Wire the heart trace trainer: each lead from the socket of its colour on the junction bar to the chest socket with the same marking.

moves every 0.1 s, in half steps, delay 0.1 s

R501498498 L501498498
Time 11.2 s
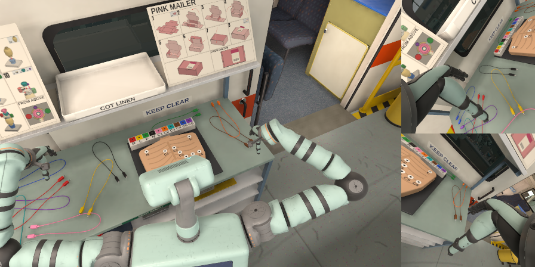C550 R558718415500600500487500599081t513490603i518589604m503590605e618686344 L372691373500600500513500401081t513510603i518411604m503411605e358700303

R501504498 L501504498
R500518500e498518506 L502516501e500518507
R501534503e497534505 L501534503498500499500e498538513
R501550503497500501500e493536500 L499548504e498554518
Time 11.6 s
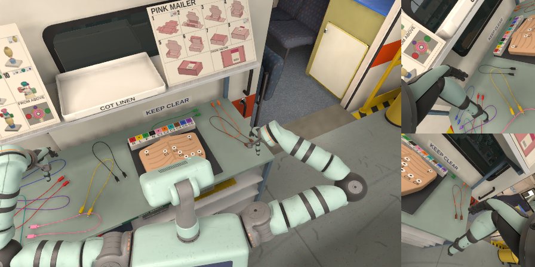C550 R558721415500600500487500599081t513490603i518589604m503590605e618687344 L372694373500600500513500401081t513510603i518411604m503411605e358702303

R501552503e491526492 L499550504e497558515
R501546498e489520488 L500546500e497554512
R502534494e487518487 L502534494e498546513
R502530494e485518487 L502530494e500542514
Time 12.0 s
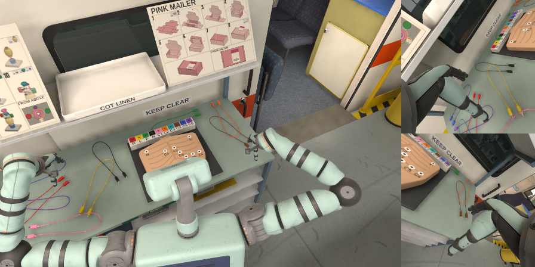C550 R558733416500600498487502599081t513490603i518589604m503590605e616694343 L372705375500600499513499401081t513510603i518411604m503411605e357715306

R502532497e483520486 L502534497e499544516
R503534499e481522485 L501534498e499544516
R501532498e479524481 L501530496e501542513
R502526494e477530480 L501524491e501540513
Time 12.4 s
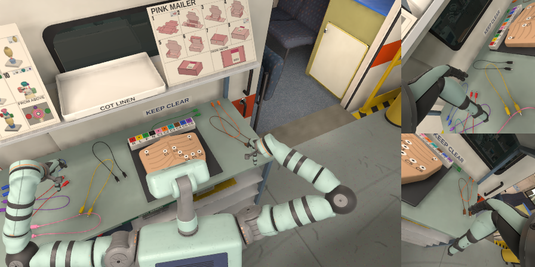C550 R558741416500600499487501599081t513490603i518589604m503590605e613698338 L372713374500600499513499401081t513510603i518411604m503411605e357725309

R501510491503500499500e480528479 L502512489502500501500e501528513
R503496492e488510485 L504498491e502508504
R503492492502500501500 Le501496498
hold
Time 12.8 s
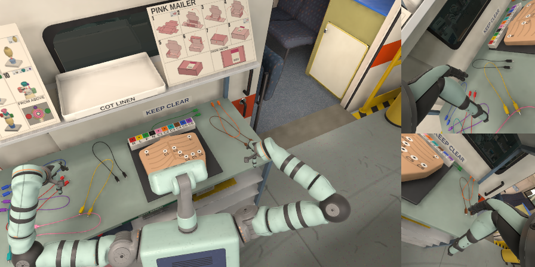C550 R558743415500600500487500599081t513490603i518589604m503590605e608703333 L372716373500600500513500401081t513510603i518411604m503411605e357731310

hold
hold
B500500502
B502501512
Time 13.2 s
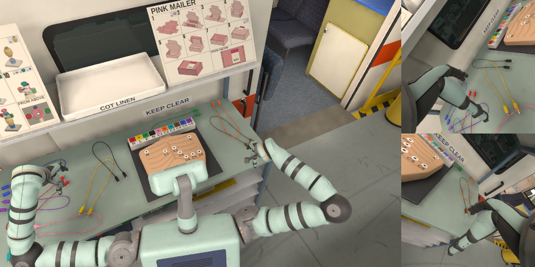C550 R558743414500600500487500599081t513490603i518589604m503590605e608702333 L372716373500600500513500401081t513510603i518411604m503411605e357731310

B505502529
B508502545
B509503556
B510504562
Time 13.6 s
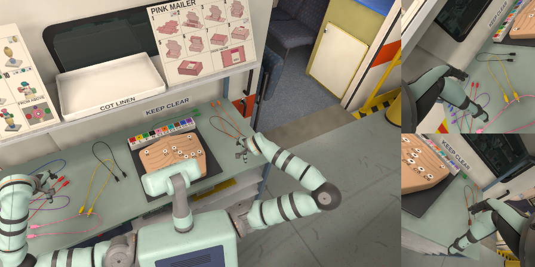C550 R545743423500600500477500597081t513490603i518589604m503590605e604702344 L364716362500600500523500403081t513510603i518411604m503411605e356731301

B510504562
B509503556
B507502545
B505502529
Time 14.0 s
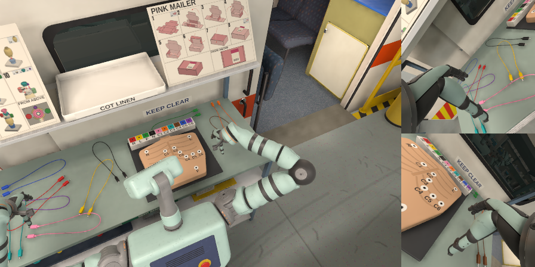C550 R519743433500600500460500592081t513490603i518589604m503590605e591702367 L351716342500600500540500408081t513510603i518411604m503411605e355731279

hold
hold
hold
hold
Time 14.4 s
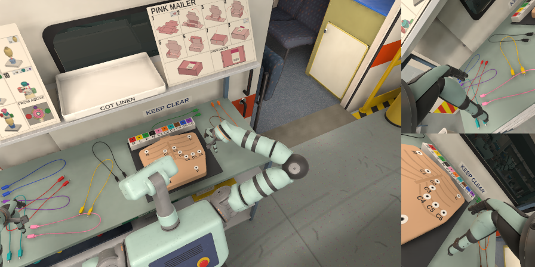C550 R514743435500600500457500590081t513490603i518589604m503590605e587702373 L350716338500600500543500410081t513510603i518411604m503411605e355731273

hold
hold
hold
R503498499
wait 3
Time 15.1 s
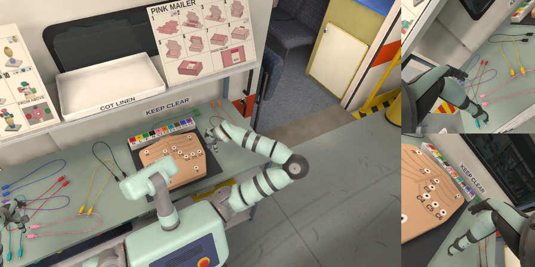C550 R514743435500600500457500590081t513490603i518589604m503590605e587702373 L350716338500600500543500410081t513510603i518411604m503411605e355731273

Li499500500m500507500
Li497500500m500525495
Li496500500m501545478
Li496500500m502545461
Lm501528463
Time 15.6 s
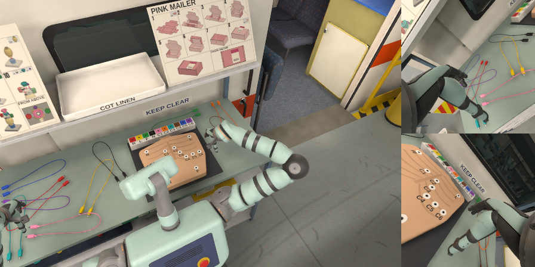C550 R514743435500600500457500590081t513490603i518589604m503590605e587702373 L350716338500600500543500410070t513510603i515411604m505445594e355731273

Lm500510478
Lm501502494
Lm500501497
L501498498501498498500t500497501i500504501
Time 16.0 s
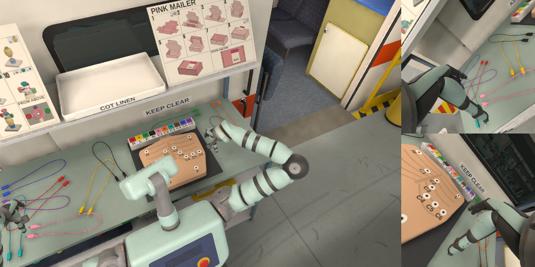C550 R514743435500600500457500590081t513490603i518589604m503590605e587702373 L350716338500600500543500410060t513511603i513412604m505463565e355731273

L501510503508490496500t500492501i500509501
L496524509514482493500t500489501i500512501m500500499
L489538524522472486500t500488500i500508499
L482552541529464479500t500489500
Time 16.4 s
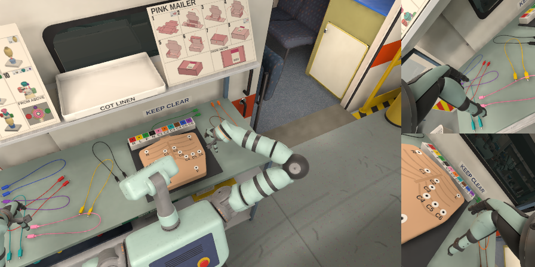C550 R514743435500600500457500590081t513490603i518589604m503590605e587702373 L349720340504600508552504415046t513502605i513424607m505464563e355734272

L473560561532464474500t500488500i500505499
L467564577533466472500t500487500i500510500
L464564589532472471500t500488500i500512500
L461562597530480470500t500494500i500508500
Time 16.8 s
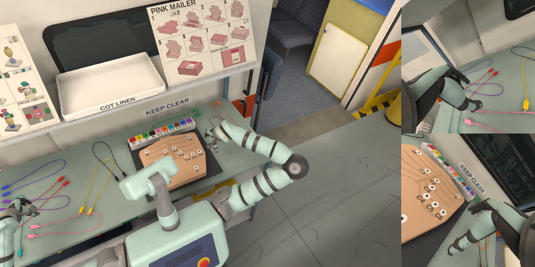C550 R514743435500600500457500590081t513490603i518589604m503590605e587702373 L342735358521591536575509435025t513486605i513434606m505464563e355745270

L460560599527486470500t501486497i501514497m500500499
L460562599527490470500t500501500i500502500m500499500
L462568595527498470500t500498500i500502500m500499500
Re498500506 L469574585526504472500t501485496i502516496m500500499e484510538
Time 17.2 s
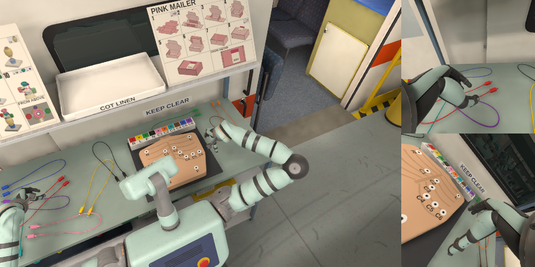C550 R514743435500600500457500590081t513490603i518589604m503590605e587702373 L335748378536578552581503441014t513480604i514442605m505463562e353746274

L485576565521504480500t499500500i499500500m500501500e489518531
L501570544514504490500t501488497i501512497m500501499
L508546527508504496500t499508502i498490502m500500501
L508522513504502498500
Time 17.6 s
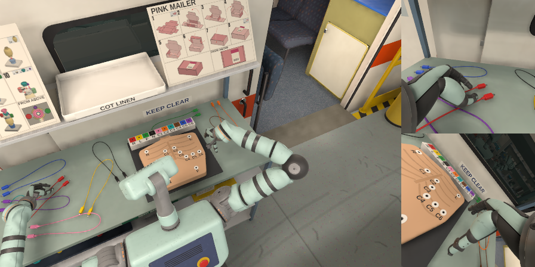C550 R514743435500600500457500590081t513490603i518589604m503590605e587703373 L333763392547565559578500438003t513473603i514450603m505464562e350749280

L505508503
L503500499
hold
hold
hold
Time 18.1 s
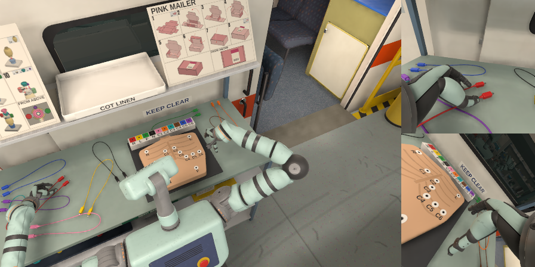C550 R514743435500600500457500590081t513490603i518589604m503590605e587702373 L333765393548564560578500437015t512480604i513441605m505463563e350750281

hold
hold
hold
L504494498
L505492496
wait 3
L510510509
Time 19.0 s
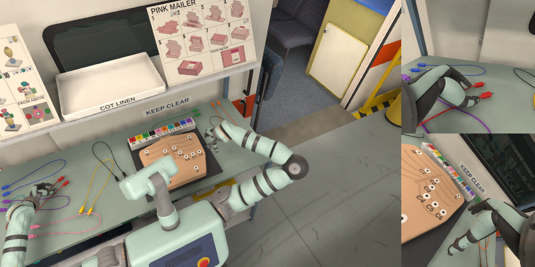C550 R514743435500600500457500590081t513490603i518589604m503590605e587702373 L334765393548564560578500437016t512480604i513441605m505463563e350750281

L520522523
L528528531
L529528532
L522518525
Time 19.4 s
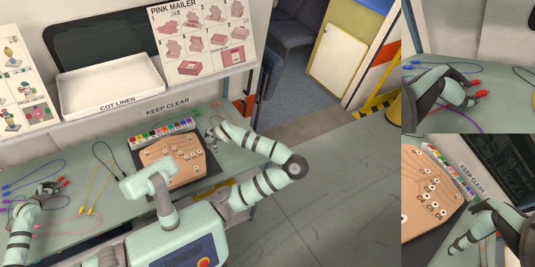C550 R514743435500600500457500590081t513490603i518589604m503590605e587702373 L337770397548564560578500437016t512480604i513441605m505463563e349747284

L514508512
hold
hold
L501496498
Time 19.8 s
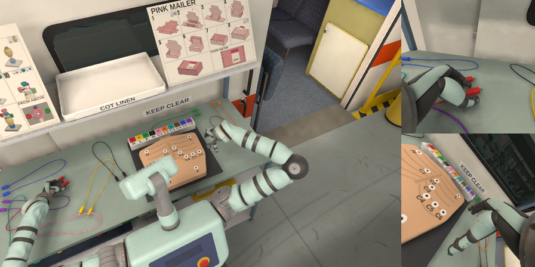C550 R514743435500600500457500590081t513490603i518589604m503590605e587702373 L340773401548564560578500437016t512480604i513441605m505463563e348745287

hold
hold
L502498497
L502500497
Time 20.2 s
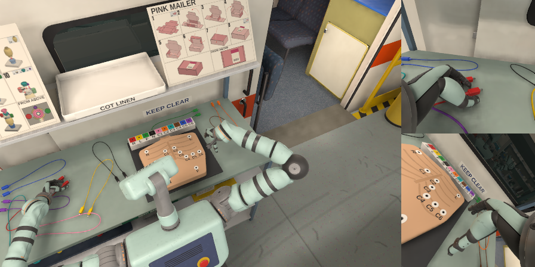C550 R514743435500600500457500590081t513490603i518589604m503590605e587702373 L340773402548564560578500437016t512480604i513441605m505463563e348744287

hold
hold
L502498497
L502500497
hold
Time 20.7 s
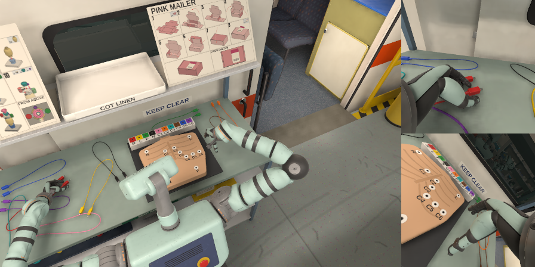C550 R514743435500600500457500590081t513490603i518589604m503590605e587702373 L340774402548564560578500437016t512480604i513441605m505463563e348745287

hold
hold
Lt499501500
L502500497
L502502497
hold
L501502498
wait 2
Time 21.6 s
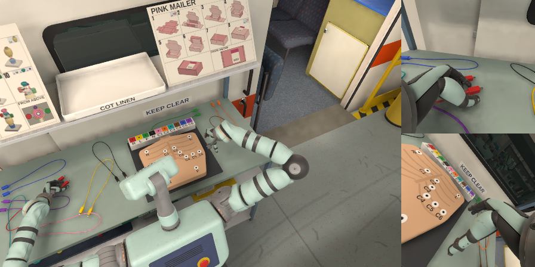C550 R514743435500600500457500590081t513490603i518589604m503590605e587702373 L340774401548564560578500437015t514480604i513441605m505463563e348745287

Lt499499500i500502500
Lt499496500i500504500
hold
Lt499496500i500504500
Lt499496500i500505500
Lt499496500
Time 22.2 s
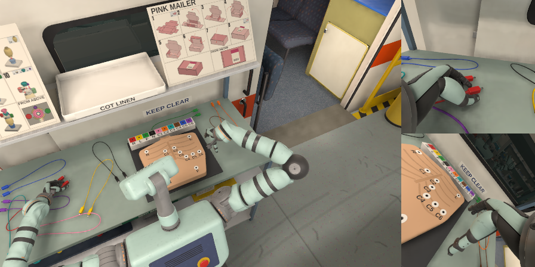C550 R514743435500600500457500590081t513490603i518589604m503590605e587702373 L340774402548564560578501437011t514477604i513444606m505463563e348745287

Li500505500
Lt499496500i500506500
Lt499496500i500506500
Lt499496500i500507500
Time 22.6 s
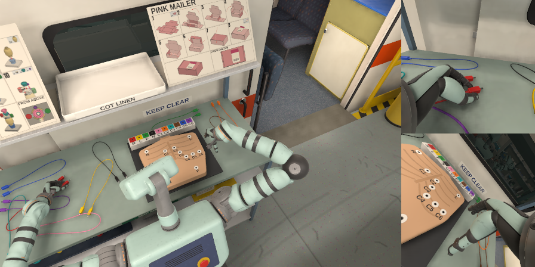C550 R514743435500600500457500590081t513490603i518589604m503590605e587702373 L340774402548564560578501437005t514473605i514447606m505463563e348745287

Lt499495500i500508499
Lt499495498i500508497
Lt500487495i502516493m500500498
Lt501479491i504522489m500500497
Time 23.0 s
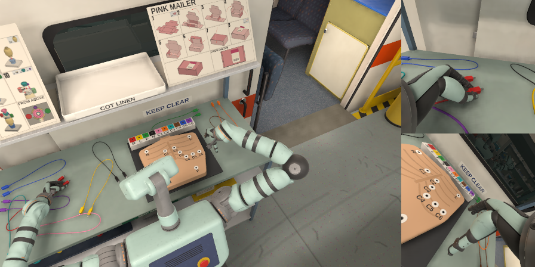C550 R514743435500600500457500590081t513490603i518589604m503590605e587702373 L340774402548564560578501437003t514472605i513450606m505463563e348745287

Lt501477490i504523489
Lm500500497
Lm500500497
hold
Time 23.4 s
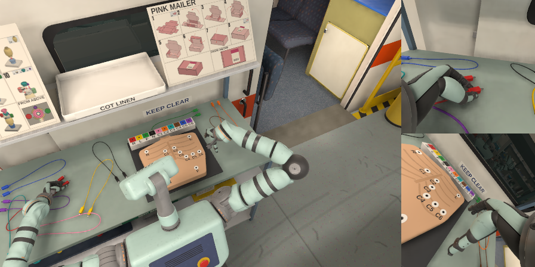C550 R514743435500600500457500590081t513490603i518589604m503590605e587703373 L340774402548564560578500437001t515471604i514452605m505463559e348745287

hold
L502474497502502501500m500500497
L502444497501504506500
L507406500503512514500t501484494i502516493
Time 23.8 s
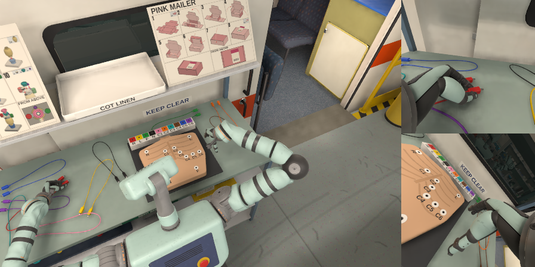C550 R514743435500600500457500590081t513490603i518589604m503590605e587703373 L340771402548564560577501437001t513471604i514451606m505463556e348745287

L518382502504520522500t501490497i501510496m500500498
L532384507505528532500m500500498
L543402515505534539500e500452529
L558428522506536541500t502487495i502513495m500499499e503448528
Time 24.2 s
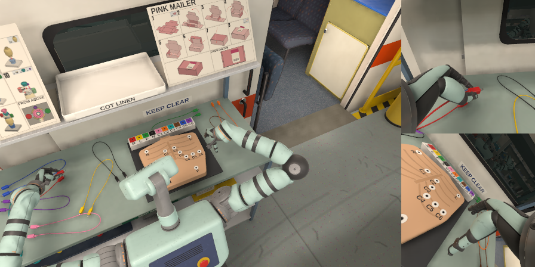C550 R514743435500600500457500590081t513490603i518589604m503590605e587702373 L344748403544572553564517425002t513471604i514451605m505463554e348737289

L568448521508536539500t502483494i502516494m500499499e499470531
L578468524506534541500t503481493i503518493e486518546
L592478531506536541500t503480492i504521491e477548569
L602484538506538541500t502482493i503519492
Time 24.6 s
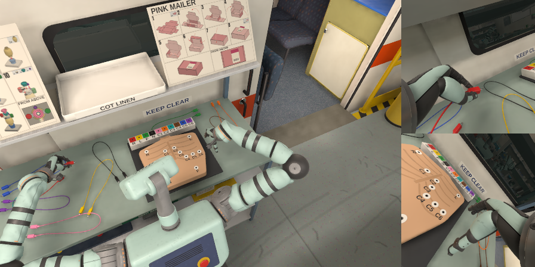C550 R514743435500600500457500590081t513490603i518589604m503590605e587702373 L360739409533582546533536413002t513471604i514451606m505462553e347732296

L607488541508538542500t503480492i502521491
L613490543508538542500t502481492i501520491
L617492541506536541500t504480492i499521490
L619492542508536542500t506478490i502523489
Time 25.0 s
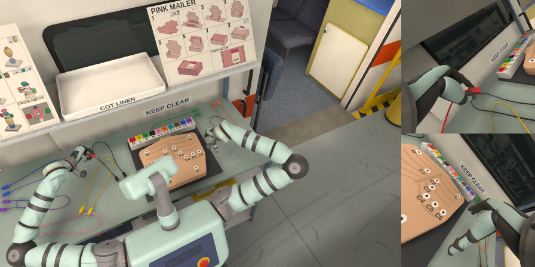C550 R514743435500600500457500590081t513490603i518589604m503590605e587702373 L383738418518589542495544410001t512470604i516451606m505462553e345741316

L617494541508538542500
L613496540506538541500i503522489
L608498537506536541500t503478491i504522490
L602500535506536541500
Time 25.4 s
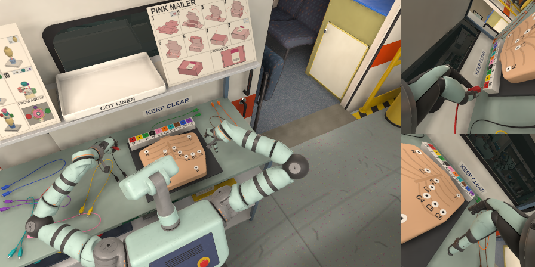C550 R514743435500600500457500590081t513490603i518589604m503590605e587702373 L410738429499590544452539421001t517470604i514451606m505462553e353742346

L594502532506538541500
L583502527506538541500
L572504522508536539500
L558508517508536539500t499478490
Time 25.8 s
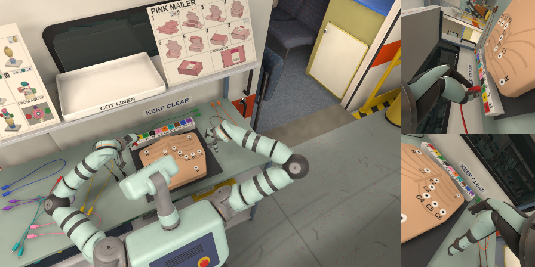C550 R514743435500600500457500590081t513490603i518589604m503590605e587702373 L427739435486586550426524438001t517470604i514451606m505462553e361739359

L544516513506536541500
L529536507506530533500t499481492i503521491
L516554501505522525500t498486495i502515494
L506548499503512514500t498491497i501511496
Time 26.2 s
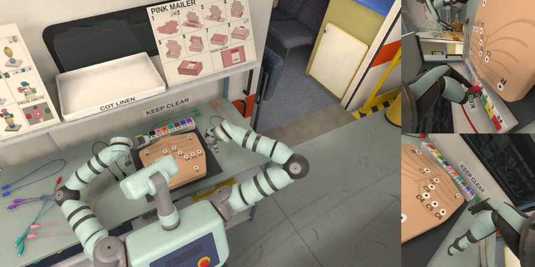C550 R514743435500600500457500590081t513490603i518589604m503590605e587702373 L435746439477578558409503459001t516470604i514451606m505462553e369739367

L501530498501504506500
L501512496
hold
hold
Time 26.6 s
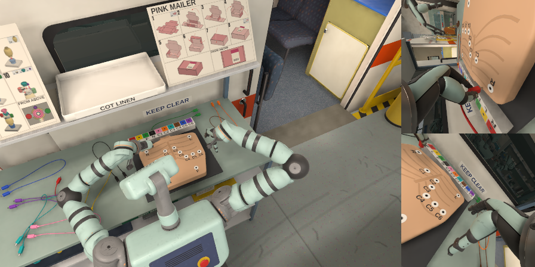C550 R514743435500600500457500590081t513490603i518589604m503590605e587702372 L436752439475576559408499462002t515471604i513451606m505462553e369743368

hold
hold
hold
L497498498
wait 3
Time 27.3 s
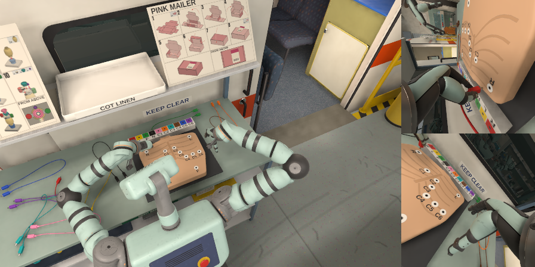C550 R514743435500600500457500590081t513490603i518589604m503590605e587702373 L435752439475577559408499462002t515471604i513451606m505462553e369744367

L499496497
hold
Lt498490497
hold
L498500496501500503500
L498508496500500507500
L498514496501500510500
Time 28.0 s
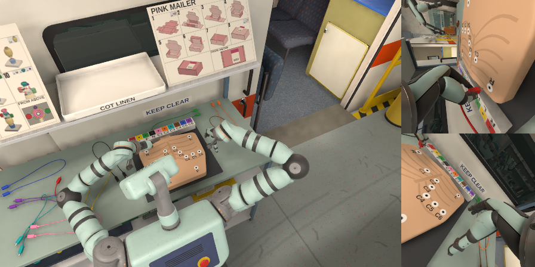C550 R514743435500600500457500590081t513490603i518589604m503590605e587702373 L435752439474576559408499462003t513472604i513451606m505462553e369744367

L498512496
L499508497
L499506497
L501506496
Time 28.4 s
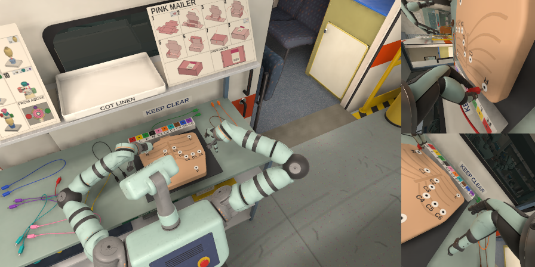C550 R514743435500600500457500590081t513490603i518589604m503590605e587702373 L435755439471575559408495462003t513472604i513451606m505462553e369744367

L499506497
L499504497
Lt501488496i502512496
Lt502485495i502514495
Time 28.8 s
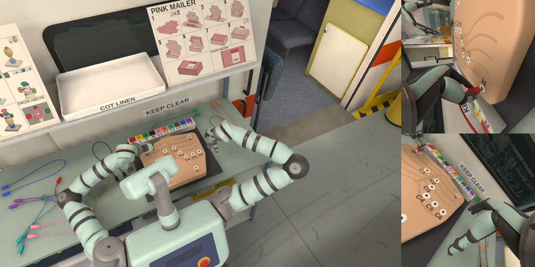C550 R514743435500600500457500590081t513490603i518589604m503590605e587702373 L435757438471575560408495462003t512471604i513451606m505462553e369745367

Lt503483494i503516494
Lt503481493i503519492
Lt503481492i504520491
Lt505471485i504530483m500500501
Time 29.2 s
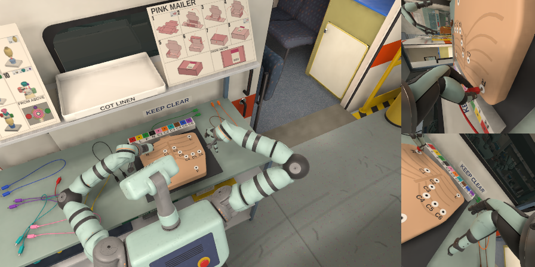C550 R514743435500600500457500590081t513490603i518589604m503590605e587702373 L435757438471575560408495462001t512470604i515451606m505462553e369746367

L494500498t508465478i502537474
Lt509467480i506535477
Lt508471485i506531483m500500499
L497500498t508468482i507534479e502514501
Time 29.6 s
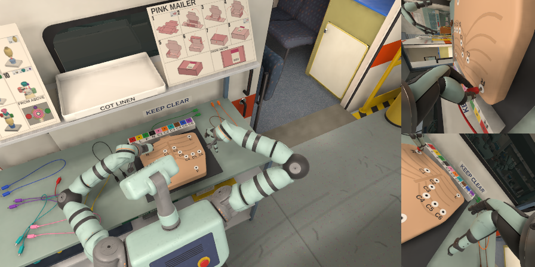C550 R514743435500600500457500590081t513490603i518589604m503590605e587702373 L435757438471575560408495462000t511469604i514451606m505462553e368746367

L495504497t508465479i508536476
L495508497t508464477i509538474
L494508498
L494512498
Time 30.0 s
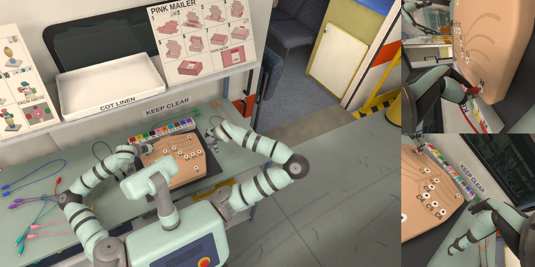C550 R514743435500600500457500590081t513490603i518589604m503590605e587702373 L434757438471575560408495462000t512469604i513451606m505462552e368747367

L493514500
L493512500
L493512500
hold
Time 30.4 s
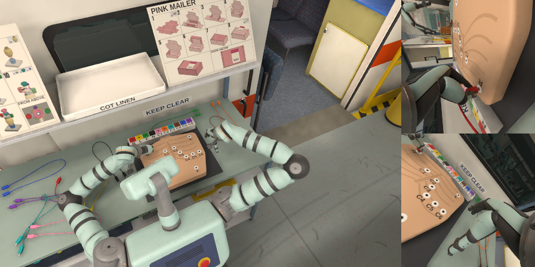C550 R515743435500600500457500590081t513490603i518589604m503590605e587702373 L434758438472575560408495462000t512468603i513449606m505462552e368748367

Lt506466479i509540473
hold
hold
L492510504
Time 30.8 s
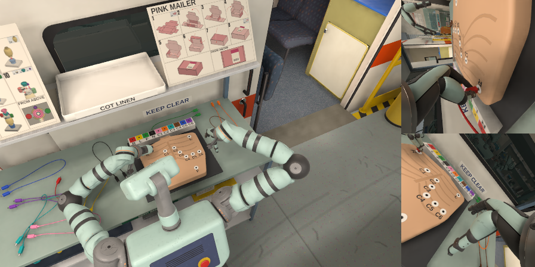C550 R515744435500600500457500590081t513490603i518589604m503590605e587702373 L434758438472575560408496462000t511467603i513449606m505462552e368749366

L491510506
L492512504
L492514502
L490516501
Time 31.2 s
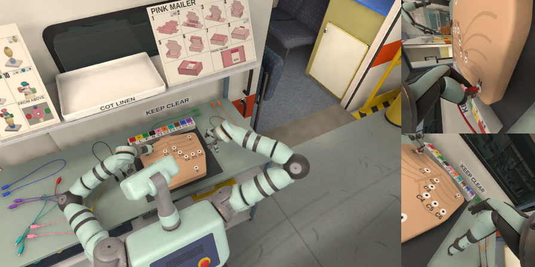C550 R515743435500600500457500590081t513490603i518589604m503590605e587702373 L434759438472575560408496462000t510467603i513449606m505462552e368749366

L490518501
hold
hold
hold
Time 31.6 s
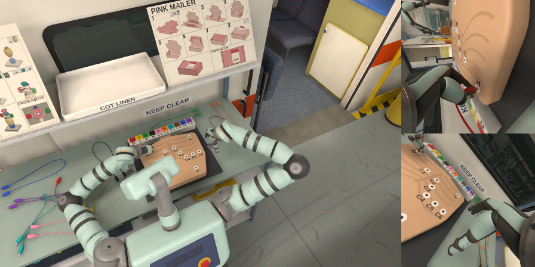C550 R515743435500600500457500590081t513490603i518589604m503590605e587702373 L434759438472575560408496462000t508466602i513447606m505462552e368749366

L492508502
L493502500
hold
hold
hold
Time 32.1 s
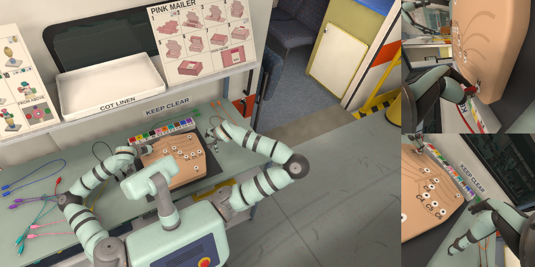C550 R514744435500600500457500590081t513490603i518589604m503590605e587702373 L434759438472575560408496462000t509466602i513447606m505462552e368749366

L496500499500500500500t505479490i505528487
L498496499t501496499i501505499
L499496497t500501500i500499500
L499494497i499498500
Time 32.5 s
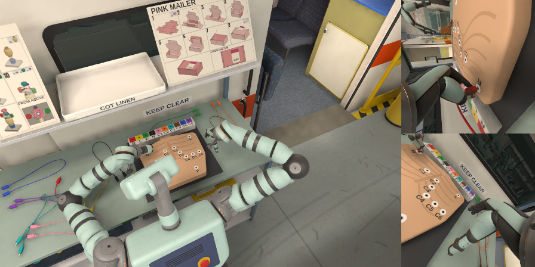C550 R514743435500600500457500590081t513490603i518589604m503590605e587702373 L434759438472575560408496462000t510467603i513446607m505462552e368749366

L504474501t500501499i500498499
L508456503499500502500t500502499i500498499
L506466502t501507500i500496499m500501502
L503486499t502508502i500499500m500501505
